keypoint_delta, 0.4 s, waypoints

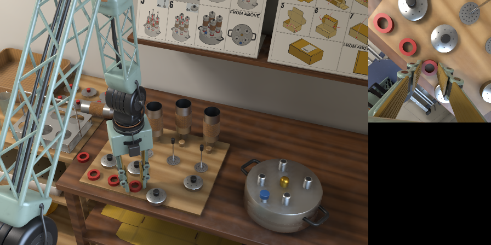R -163 1106 1019, 0 100 0, 95 0 30, 40. Camera 1145, 0 64 76, 100 0 0

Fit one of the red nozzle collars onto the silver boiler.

R514459498511499504488499496
